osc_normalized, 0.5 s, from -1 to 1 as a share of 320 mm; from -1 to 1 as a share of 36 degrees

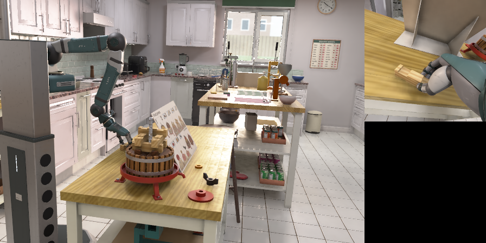R 260 -324 29, 38 0 -92, 0 -100 0, 19, tips 15 29 124, 21 63 125, 4 63 125. Base. Camera -1083 -1403 531, 86 47 -21, 49 -87 4

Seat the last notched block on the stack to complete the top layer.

[0.000, 0.000, 0.000, 0.000, 0.000, 0.000, 0.94, 0.001, 0.010, -0.005, 0.000, -0.014, -0.006, 0.001, -0.011, -0.005, 0.000, 0.000, 0.000]
